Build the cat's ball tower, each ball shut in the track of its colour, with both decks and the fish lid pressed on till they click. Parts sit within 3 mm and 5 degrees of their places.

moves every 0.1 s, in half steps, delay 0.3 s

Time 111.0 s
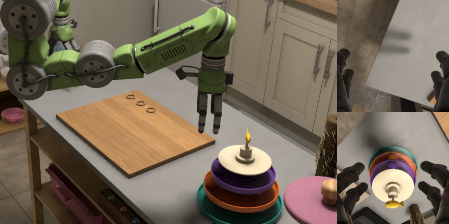C529 R538677569500600500500500600085t519449646i518550646m482550646r482449647e466642569 L412717737500600500587500451126t518574647i518426647m482426647r482574647e374670672

hold
hold
hold
hold
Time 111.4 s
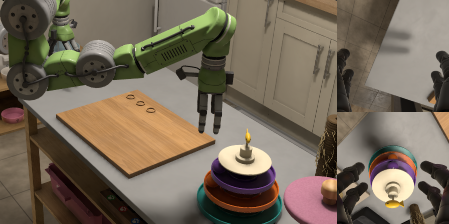C529 R538677569500600500500500600085t519449646i518550646m482550646r482449647e466642568 L412717737500600500587500451126t518574647i518426647m482426647r482574647e374670672

hold
hold
hold
hold
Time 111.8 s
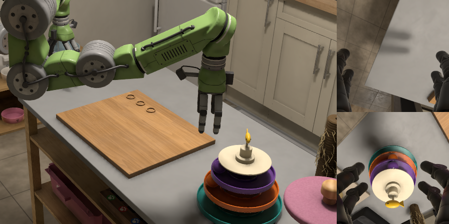C529 R538677569500600500500500600085t519449646i518550646m482550646r482449647e466642568 L412717737500600500587500451126t518574647i518426647m482426647r482574647e374670672

done
